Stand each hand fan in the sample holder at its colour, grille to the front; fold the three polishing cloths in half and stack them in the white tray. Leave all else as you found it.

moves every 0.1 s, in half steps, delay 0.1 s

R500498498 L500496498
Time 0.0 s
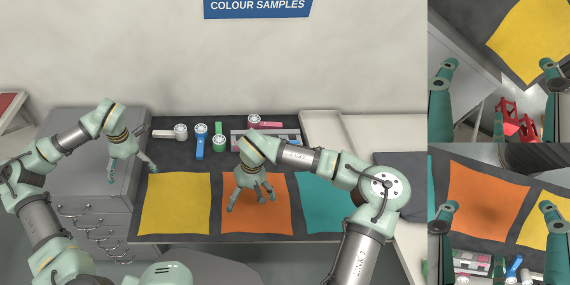C551 R523685351500600500403500526142t500418647i571541647m429541647e583620315 L428679374500600500597500474142t500582647i571459647m429459647e372640337

B501500504
B503499515
L502498498 B506499530
R502498498 L502498498 B509499545
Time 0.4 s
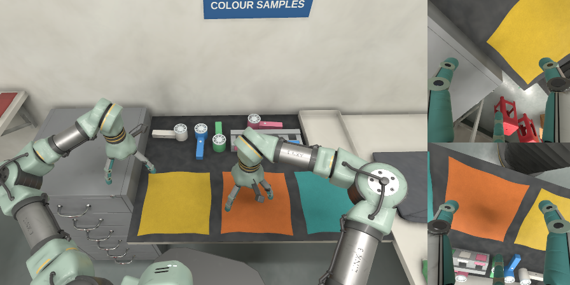C551 R521685353500600500403500523142t500418647i571541647m429541647e582620317 L425679373500600500597500477142t500582647i571459647m429459647e371640335

B511498557
B513498567
B514498574
B515498577
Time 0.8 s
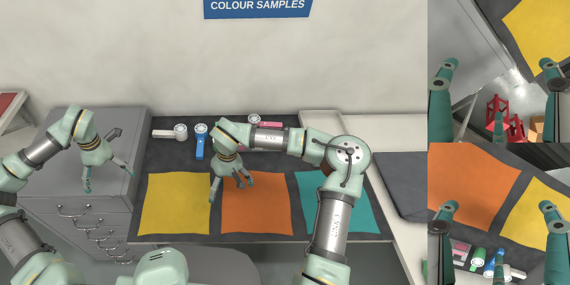C551 R504685362500600499400500507142t500418647i571541647m429541647e572620336 L406679366500600500600500493142t500582647i571459647m429459647e360640321

B515498577
B514498573
B513498566
B511498556
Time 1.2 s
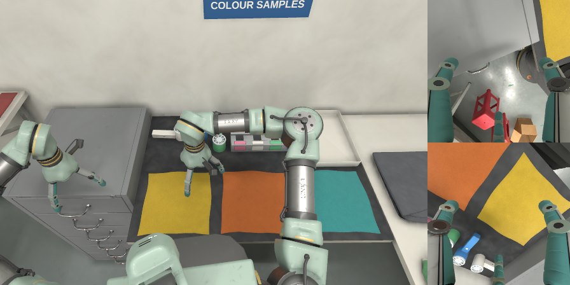C551 R481685370500600499401500485142t500418647i571541647m429541647e553620359 L384679352500600500599500515142t500582647i571459647m429459647e348640298

B509499544
B506499530
B503500515
hold
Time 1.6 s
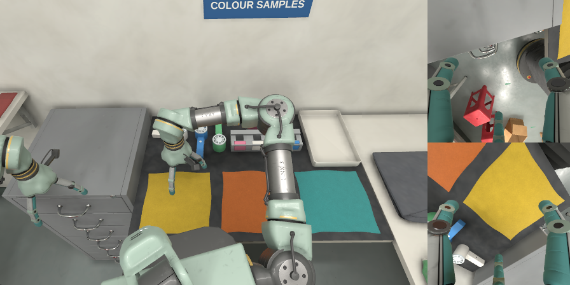C551 R467685372500600500403500474142t500418647i571541647m429541647e538620370 L374679343500600500596500526142t500582647i571459647m429459647e344640284

hold
hold
hold
hold
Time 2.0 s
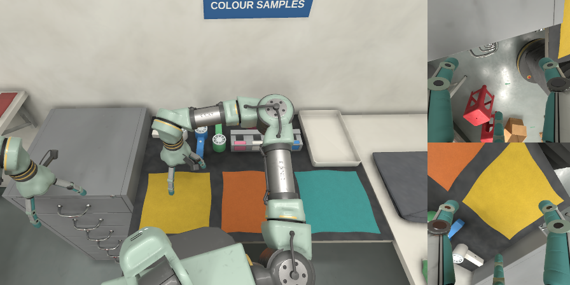C551 R467685371500600500403500474142t500418647i571541647m429541647e538620371 L374679343500600500596500526142t500582647i571459647m429459647e344640283

R507496505500494500500t500507500i494497500m506497500
R516492511502484500500t500512500i490494500m510494500
R528484525502470500500t500511500i490494500m510494500
R540480537504456499500t500509499i491495499m509495499
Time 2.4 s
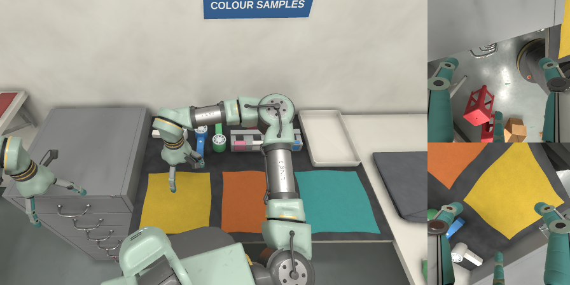C551 R468685373500600500405500469129t500428647i563536647m437536647e538619371 L374679343500600500596500526142t500582647i571459647m429459647e344640283

R554474554507438497500t500506500i491495500m509495500
R566470566507424497500t500505500i491495500m509495500
R576472576507412495500t500505500i496498500m504498500
R582472581507406495500t500507500i496498500m504498500
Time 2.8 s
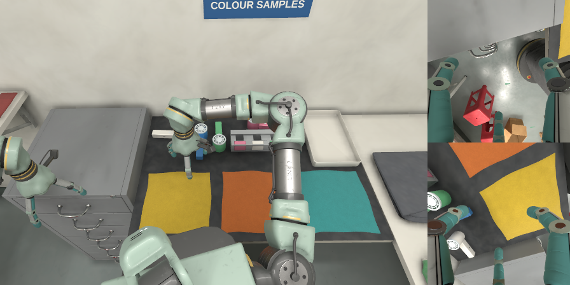C551 R477681382501600503421503439107t500436647i552530647m448530647e545616369 L374679343500600500596500526142t500582647i571459647m429459647e344640283

R583478583507402493500t500499500i496497500m504497500
R583482583507402493500t500510501i481489499m519489499
R583488583508402491500t500503500i499500500m501500500
R583494583508402489500t500505500i498499500m502499500
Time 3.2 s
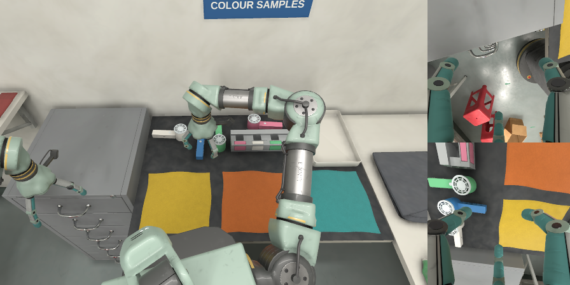C551 R490678396501600507464507407086t500443647i541524647m459524647e554613366 L374679343500600500596500526142t500582647i571459647m429459647e344640283

R583500585508402489500t500499499i509505500m491505500
R583504585508402487500
R583510585508402487500
R583516583509402485500t500499500
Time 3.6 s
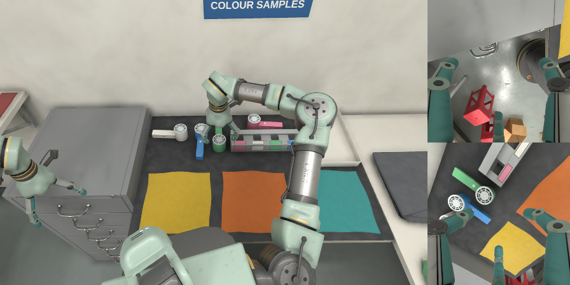C551 R503678410502599512518511402096t500444647i548528647m452528647e561613365 L374679343500600500596500526142t500582647i571459647m429459647e344640283

R583522583509402485500
R583528583509402483500
R583534583507404481500
R583540583508404479500
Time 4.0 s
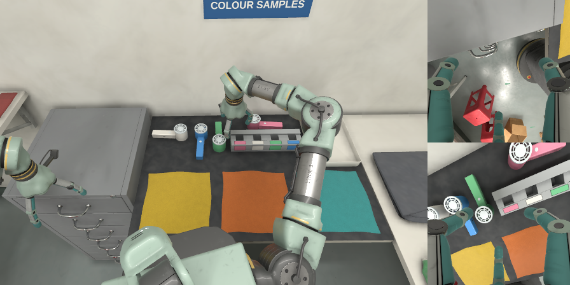C551 R517682424502598517567512427098t500443647i549529647m451529647e566617364 L374679343500600500596500526142t500582647i571459647m429459647e344640283

R583546583508404479500
R581548583508404479500
R582554581508406477500
R578554578506410477500
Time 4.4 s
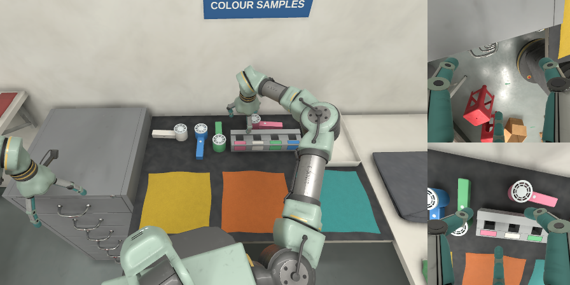C551 R530690438502598522596504472098t500443647i549529647m451529647e567623366 L374679343500600500596500526142t500582647i571459647m429459647e344640283

R567552568506420479500
R557544558505432483500
R542534542504450487500
R530522527504464490500
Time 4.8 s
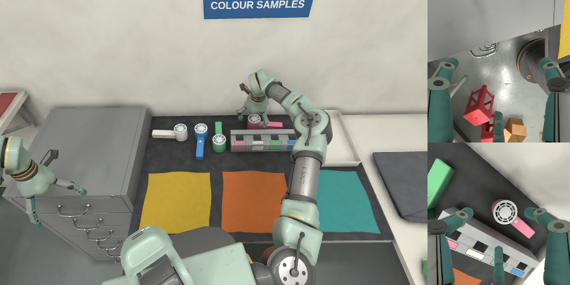C551 R541698449503597526599493515098t500443647i549529647m451529647e566631369 L374679343500600500596500526142t500582647i571459647m429459647e344640283

R516510513
hold
hold
hold
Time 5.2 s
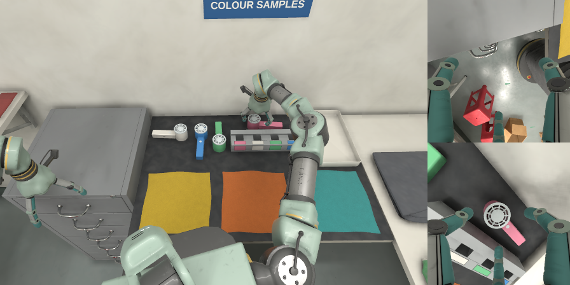C551 R544701452503596527596490526098t500443647i549529647m451529647e564634370 L374679343500600500596500526142t500582647i571459647m429459647e344640283

hold
hold
hold
R501494496
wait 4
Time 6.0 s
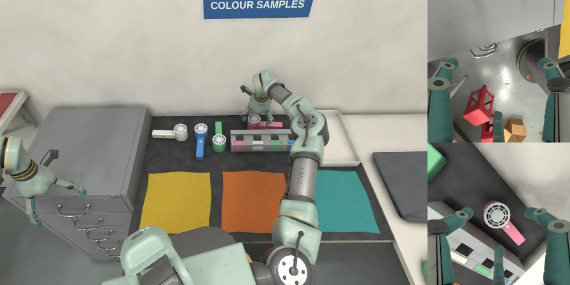C551 R544700452503596527596490526098t500443647i549529647m451529647e565634369 L374679343500600500596500526142t500582647i571459647m429459647e344640283

R498504498t500508500i494496500m506496500
R494514499500498500500t500513500i490494500m510494500
R491528503i490494500m510494500
R490540509502498500500t500510500i490494500m510494500
R494548511t500511500i489494500m510494500
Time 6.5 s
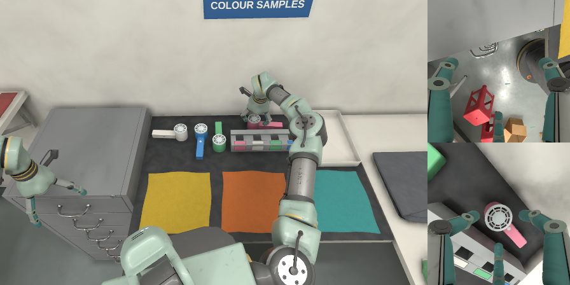C551 R543703453503596527596490527076t500455647i540523647m460523647e564635370 L374679343500600500596500526142t500582647i571459647m429459647e344640283

R496548510t500512500i489494500m511494500
R501538508t500502499i497499499m503499499
R499526504t500506499i492496498m508496498
R500516500t500505498i491494497m507496497
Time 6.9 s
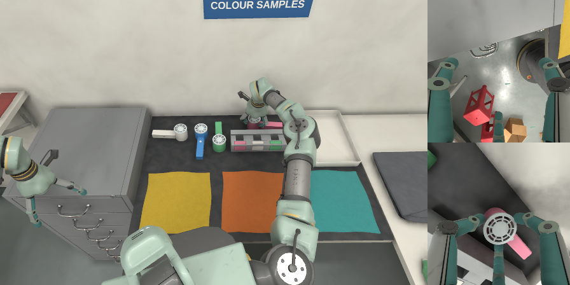C551 R542711455502596528596490527057t500464646i532519647m469518646e561640372 L374679343500600500596500526142t500582647i571459647m429459647e344640283

Rt500507499i490494498m508495498
Rt500507498i490493497m510495497
R502502498t500508498i489493497m511495497
Rt500509498i488492496m512494497
Ri487492496m513494497
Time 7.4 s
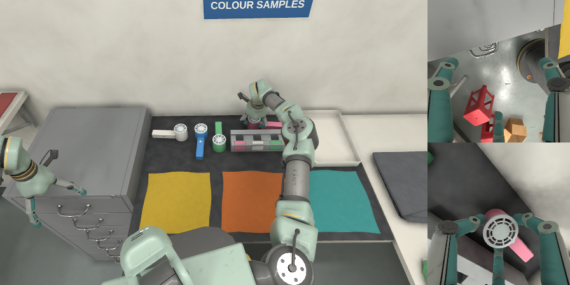C551 R542712455502596528596490527053t500467646i530518646m470517646e560642372 L374679343500600500596500526142t500582647i571459647m429459647e344640283

Rt500510497i486491495m514494496
Rt500511497i485490495m516493495
Rt500512496i484490494m517493494
Rt500513496i483489494m518492494
Ri481489493m519492493
Rt500514496i480488493m520491493
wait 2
R503496496
R501488496
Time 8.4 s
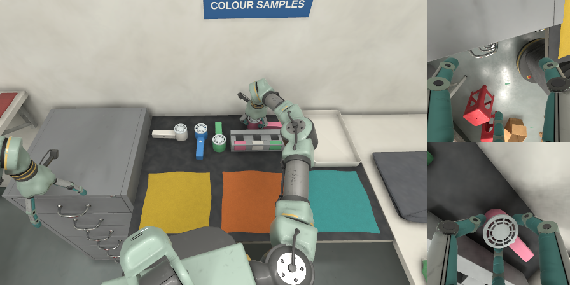C551 R542712455502596527596490527052t500467646i530518646m471516646e560642372 L374679343500600500596500526142t500582647i571459647m429459647e344640283

R501476494503498505500
R502464490506496511500
R500450486512494522500
R497446481520492536500t500515495i480488492m520492492
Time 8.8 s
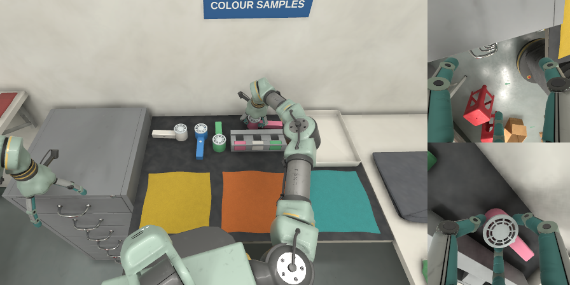C551 R542710455500596528596491528051t500467646i530518646m471516646e562640371 L374679343500600499596500526142t500582647i571459647m429459647e344640283

R495448479530490550500
R494450477538490561500
R490456474547490569500
R489458472553494572500
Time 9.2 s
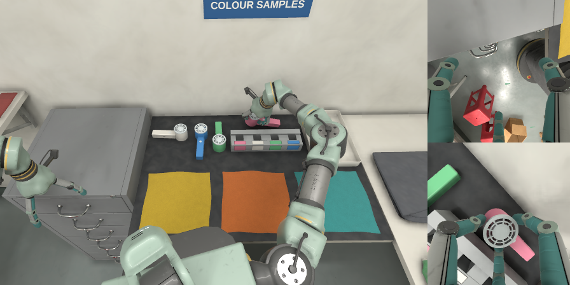C551 R540703453481590539595506532051t500467646i530517646m471517646e580640363 L374679343500600500596500526142t500582647i571459647m429459647e344640283

R485460469556500575500
R483460467556508575500
R481460466552516576500
R480460464548524577500i478490492m520490492
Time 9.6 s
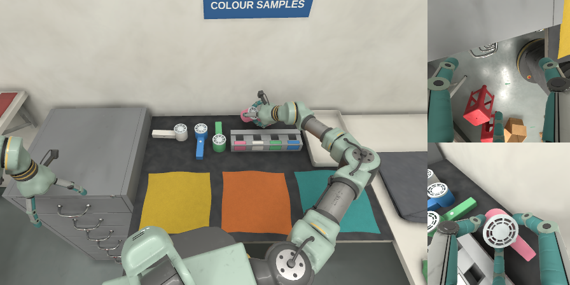C551 R537695449446556563584535541051t500467646i530517646m472517646e600651349 L374678343500600500596500526142t500582647i571459647m429459647e344640283

R478460464539530580500e527552462
R476460461533534583500
R476462461524540583500
R476462463518544582500
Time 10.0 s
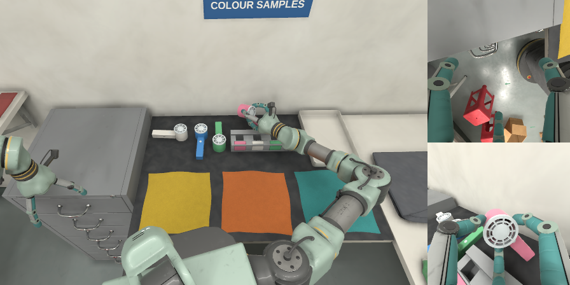C551 R533688444441514580569560541051t500468646i530518646m471517646e606660341 L374679343500600500596500526142t500582647i571459647m429459647e344640283

R476464461513548579500
R476464459509552577500
R476462453504558570500
R474460449500564561500
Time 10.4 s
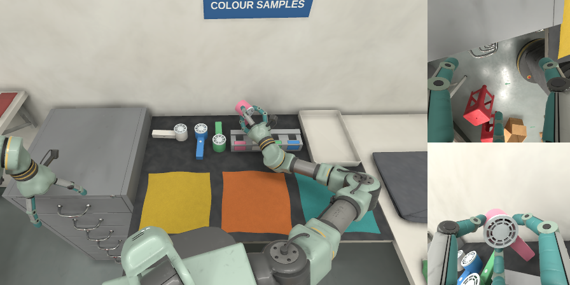C551 R530682439464484592545583532051t500468646i530518646m471517646e603670342 L374679343500600500596500526142t500582647i571459647m429459647e344640283

R473458443491568543500
R472460436481566525500
R474466437474558508500
R480474442470546497500e396562537
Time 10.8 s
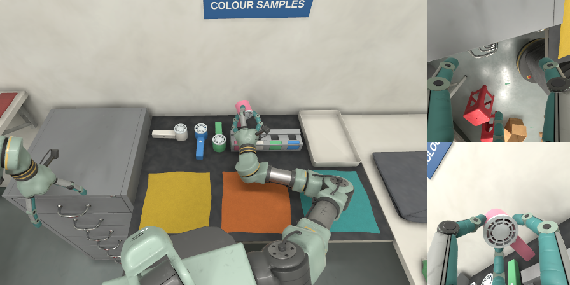C551 R526676431504483598528595516051t500468646i530518646m471517646e590684348 L374679343500600500596500526142t500582647i571459647m429459647e344640283

R485484455473532489500
R492492466478520486500
R495500479
R498504487493506493500
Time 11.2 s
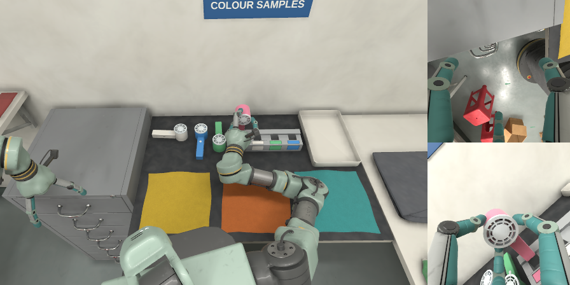C551 R524674422525498597532594494051t500468646i530518646m471517646e576693353 L374679343500600500596500526142t500582647i571459647m429459647e344640283

R501504494
R500502498
hold
hold
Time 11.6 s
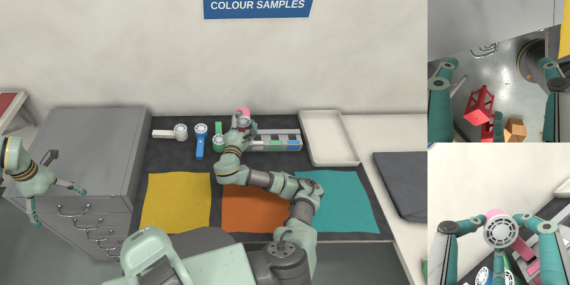C551 R524675421527500596535593490051t500468646i530518646m471517646e574695353 L374679343500600500596500526142t500582647i571459647m429459647e344640283

hold
R502496498502498502500
R500498498
hold
R500502500499498504500
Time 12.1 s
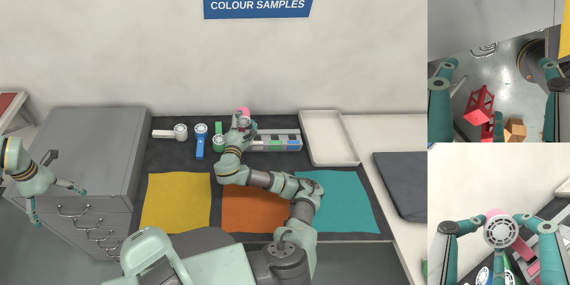C551 R524675421527500596535593491051t500468646i530518646m471517646e574695353 L374679343500600500596500526142t500582647i571459647m429459647e344640283

R500504500499496504500
R500508500501496504500
R500512498
R502518498
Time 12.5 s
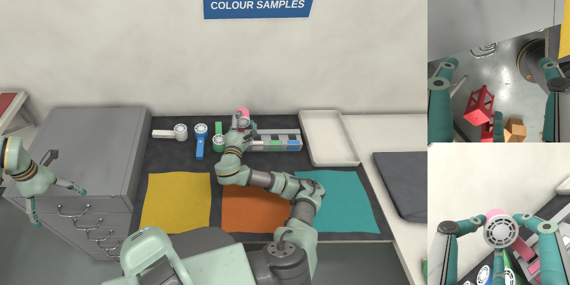C551 R523676422525500597533594491051t500468646i530518646m471517646e575695353 L374679343500600500596500526142t500582647i571459647m429459647e344640283

R502528498
R502536498i478490492m521491492
R502540498
R500540498
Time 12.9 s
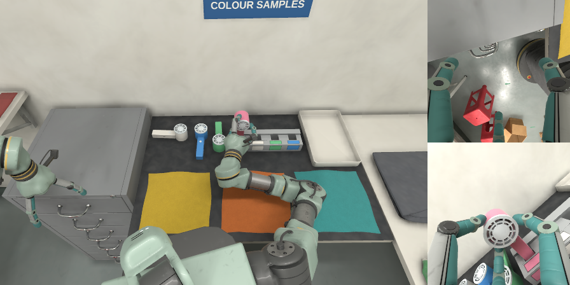C551 R523681422525500597533594492051t500468646i530518646m471517646e576696351 L374679343500600500596500526142t500582647i571459647m429459647e344640283

R500532498
R500522498
hold
hold
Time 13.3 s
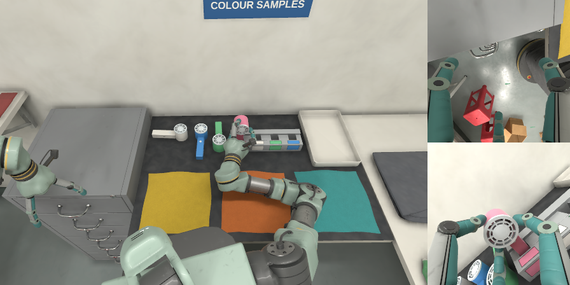C551 R523687422525500597533594492051t500468646i530518646m471517646e576698350 L374679343500600500596500526142t500582647i571459647m429459647e344640283

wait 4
R502496498
hold
hold
R502498498t500507498i489495497m511495497
Rt500501500i499500500m501500500
Rt500498500i501501500m499501500
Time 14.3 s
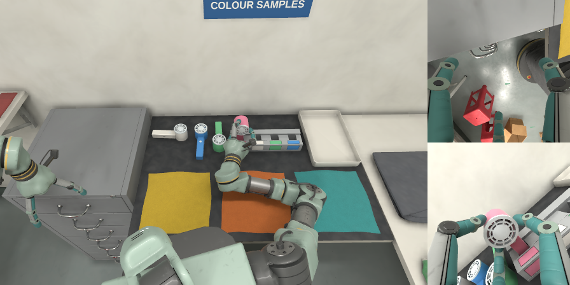C551 R523687422525500597533594492052t500468646i530519646m471518646e576698349 L374679343500600500596500526142t500582647i571459647m429459647e344640283

Rt500497500i502501500m498501500
Rt500496500i503501500m497501500
Rt500492500i507503500m493503500
Rt500484500i513507500m486507500
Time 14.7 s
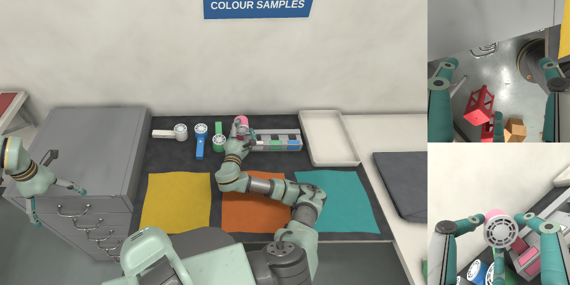C551 R523687422525500597533594492059t500464646i533520646m468520646e576698349 L374679343500600500596500526142t500582647i571459647m429459647e344640283

Rt500481500i515508500m484509500
hold
Rt500493500
hold
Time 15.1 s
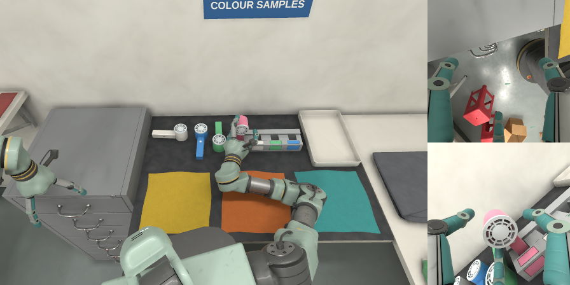C551 R523687422525500597533594492095t500445646i547528647m452528647e576698349 L374679343500600500596500526142t500582647i571459647m429459647e344640283

Rm499500500
R501498494i501500500
R498496487
R496496477498498502500
R493498468495492505500
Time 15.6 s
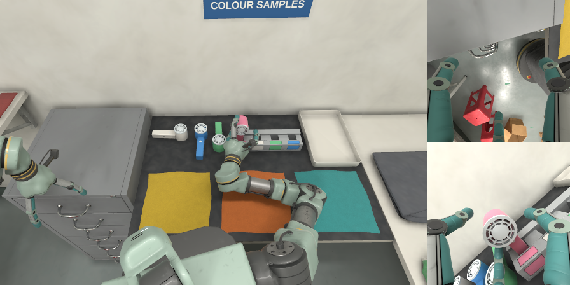C551 R523687421525500597533594492097t500443646i549528646m451528647e576698349 L374679343500600500596500526142t500582647i571459647m429459647e344640283

R490498462490484510500
R489496456485472516500
R485496457476460524500
R480496460466450533500e584432486
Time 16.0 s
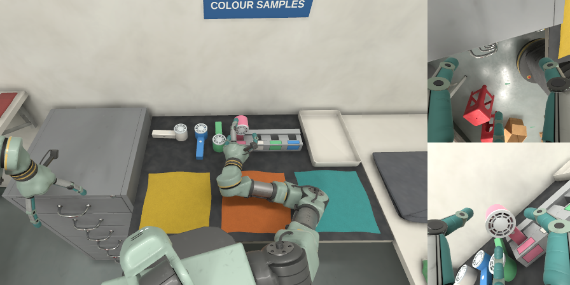C551 R521687416517505598529595490097t500443646i549528646m451528647e579698347 L374679343500600500596500526142t500582647i571459647m429459647e344640283

R471496467457444537500
R462494475448444542500
R449494487438450542500
R435494501430460541500
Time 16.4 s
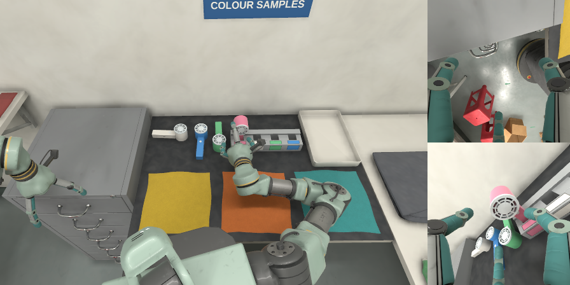C551 R516688410486526595515596476097t500443646i549528646m451528647e592687345 L374679343500600500596500526142t500582647i571459647m429459647e344640283

R418494516425476538500
R404494530423494536500
R389498542422516529500
R384502551425534524500
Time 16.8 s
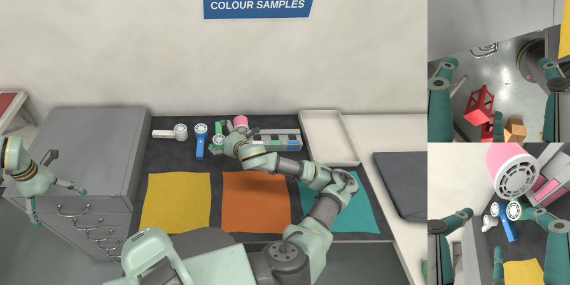C551 R504688412462555575501581441097t500443646i549528646m451528647e591676352 L374679343500600500596500526142t500582647i571459647m429459647e344640283

R381506555432552517500
R384510559439566514500
R391516558447576511500
R398520560454582510500
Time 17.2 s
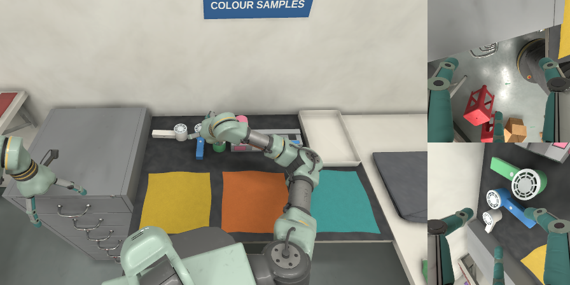C551 R487690420468575558479554418097t500443646i549528646m451528647e565670368 L374679343500600500596500526142t500582647i571459647m429459647e344640283

R407524557460586509500
R414526554466586508500
R425528546472582507500
R439526538481572507500
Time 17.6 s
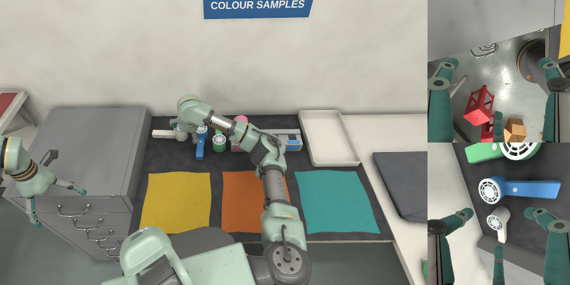C551 R469695431489589544436528429097t500443646i549528646m451528647e536662375 L374679343500600500596500526142t500582647i571459647m429459647e344640283

R456522529486558508500
R472516520491542507500
R484508509495526505500
hold
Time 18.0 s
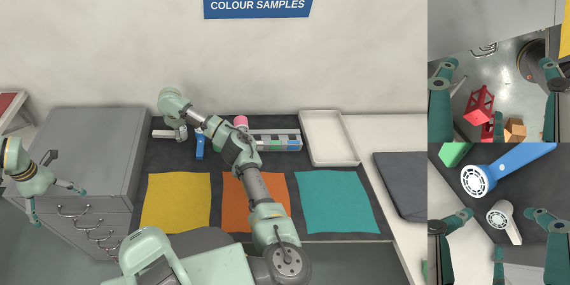C551 R460699436500593537413519453097t500443646i549528646m451528647e516657373 L374679343500600500596500526142t500582647i571459647m429459647e344640283

R500500500
hold
R502498498500500500500
hold
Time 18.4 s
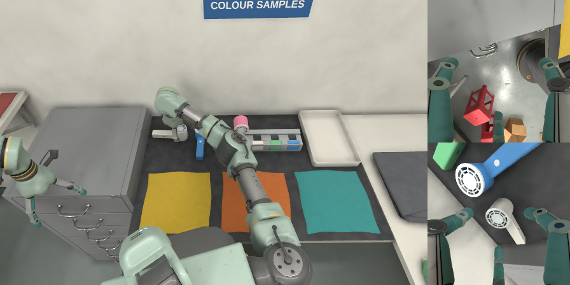C551 R459700437501593536411517458097t500443646i549528646m451528647e513657372 L374679343500600500596500526142t500582647i571459647m429459647e344640283

hold
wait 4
R505498495
hold
hold
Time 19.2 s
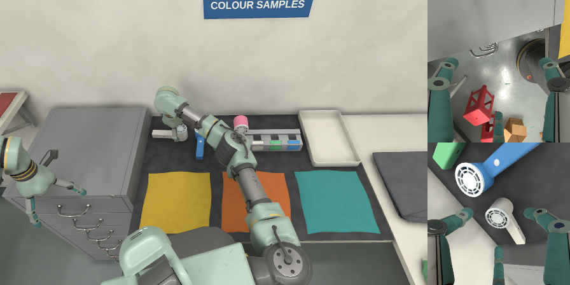C551 R459700437502593536411517458097t500443646i549528646m451528647e512657372 L374679343500600500596500526142t500582647i571459647m429459647e344640283

hold
hold
R504504501t500508500i492496500m507496500
R504512503t500512500i489494500m510494500
R503528507i489494500m510494500
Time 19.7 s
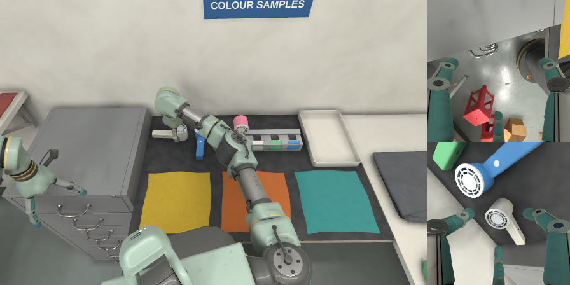C551 R459700437502593536411518458089t500448646i545527646m454526647e513657372 L374679343500600500596500526142t500582647i571459647m429459647e344640283

R504538511t500511500i490494500m510494500
R504546515t500511500i490494500m510494500
R506544515t500511500i490494500m510494500
R504536513t500502500i497498500m503498500
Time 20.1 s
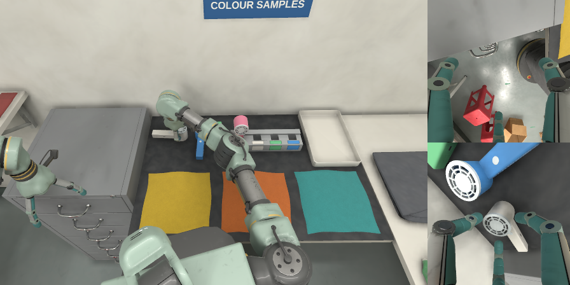C551 R459707439502594535411517458061t500462646i533519647m466519647e511659372 L374679343500600500596500526142t500582647i571459647m429459647e344640283

R505526507t500506499i492495498m508495498
R504516503m509495497
Rt500508498i490494497m510495497
Rt500508498i490494497m510495497
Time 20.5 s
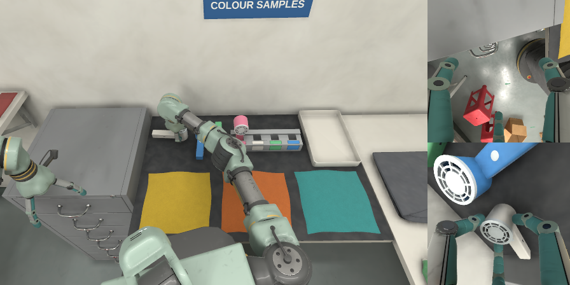C551 R459711441501593535411517458054t500465646i530517646m470517646e509661371 L374679343500600500596500526142t500582647i571459647m429459647e344640283

Rt500509498i489494497m511495497
Rt500510498i488493497m512494497
R504502499t500511497i487492496m513493496
Rt500511497i485492496m514493496
Rt500512496i484491495m515492495
Rt500513496i483490495m517491495
Rt500514496i482490494m518491494
Rt500515495i481489493m519490493
hold
Rt500516494i480488492m520489492
hold
R504498499
R505492497
R509480495502498498500
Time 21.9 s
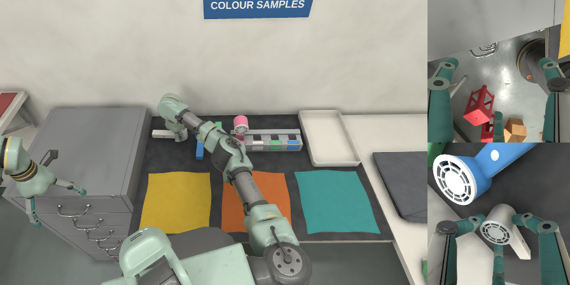C551 R459711441501594535411517458052t500466646i529517645m470517646e509661371 L374679343500600500596500526142t500582647i571459647m429459647e344640283

R515462493507492497500
R530440493513480496500
R546420492519466495500
R570406496526452492500
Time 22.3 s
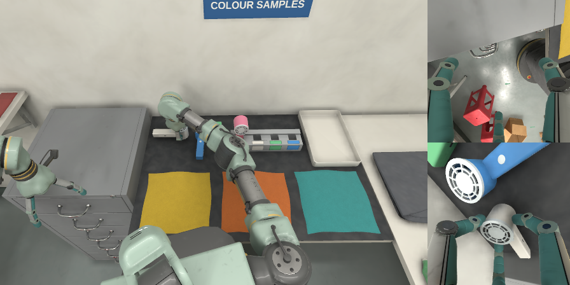C551 R461707441501593538413520455052t500466646i529517646m471517646e513661372 L374679343500600500596500526142t500582647i571459647m429459647e344640283

R591398499535440488500
R609398504543430483500
R622400509550426478500
R631406514555426473500
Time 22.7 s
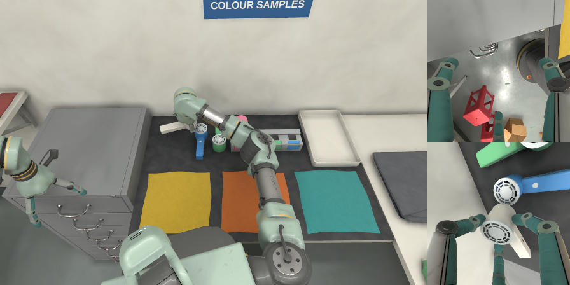C551 R473691441493585553431534436052t500466646i529517646m471517646e536660375 L374679343500600500596500526142t500582647i571459647m429459647e344640283

R637410517558430467500
R643420518563434464500
R645430519566440459500
R650440513568446457500
